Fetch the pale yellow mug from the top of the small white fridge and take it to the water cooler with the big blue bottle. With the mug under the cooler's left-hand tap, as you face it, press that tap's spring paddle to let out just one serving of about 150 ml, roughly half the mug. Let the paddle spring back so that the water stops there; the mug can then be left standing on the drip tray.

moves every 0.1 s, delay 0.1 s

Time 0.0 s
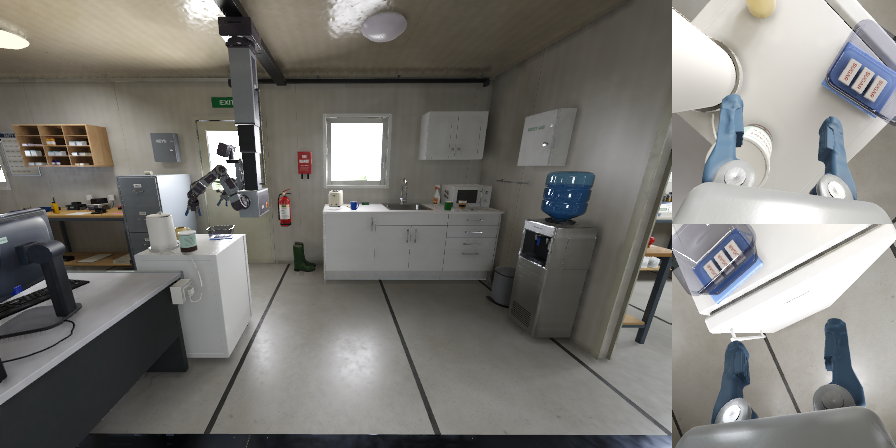C513 R244585786488582444402500521072e295536858 L242584677465586538586512550072e290508696

hold
R496502494500502500500
R489506486499505501500
R480511473498509502500
R471516462497512503500
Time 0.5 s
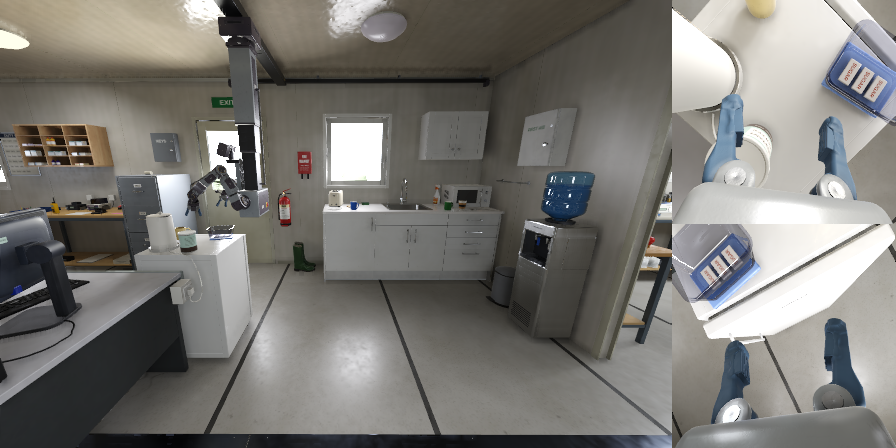C513 R239588779483581444404499528072e291535855 L242584677465586538586512550072e290508696

R465519453496515504500
R463520450495516504500
R463520450495516505500
R463520450495516505500
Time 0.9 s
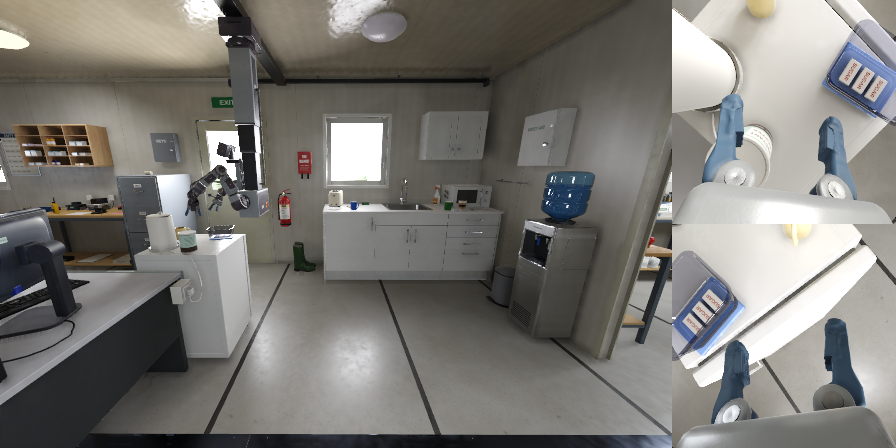C513 R226595762469578445411497546072e276533842 L242584677465586538586512550072e290508696

R463520449494516505500
R463520449493517505500
R463520449493516505500
R463520450493516505500
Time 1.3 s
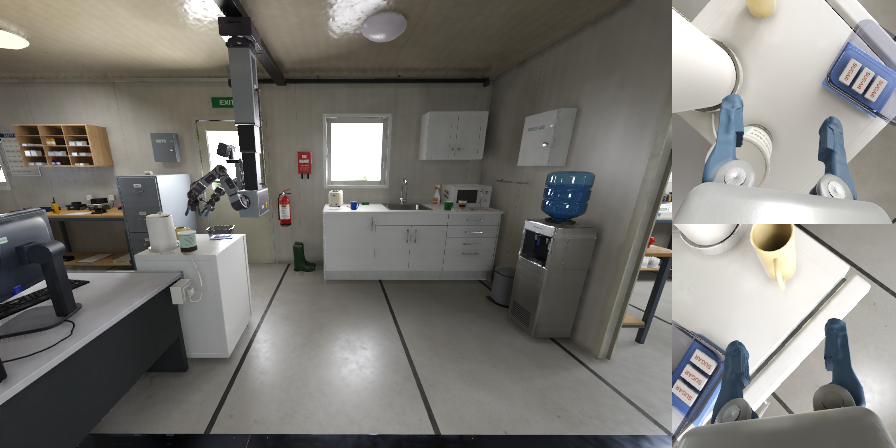C513 R214602746456572447421496561072e264538824 L242584677465586538586512550072e290508696

R463519450492515505500
R463519450492515505500
R468517455493514505500
R475514464494511504500
